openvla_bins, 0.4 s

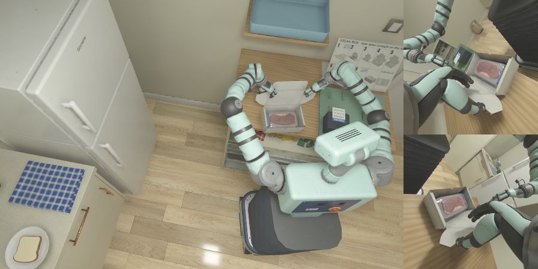R 595 -223 1397, 0 26 97, -94 34 -9, 51, tips 13 8 105, 18 71 105, 4 71 105. L 342 -215 1397, 1 26 97, -96 -28 8, 49, tips 13 -8 104, 18 -70 105, 3 -70 105. Base. Camera 2250, -1 -44 -90

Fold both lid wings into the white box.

119 125 148 119 117 90 160 128 128 128 128 128 128 128 128 128 136 125 148 121 139 165 157 128 128 128 128 128 128 128 128 128 128 128 128
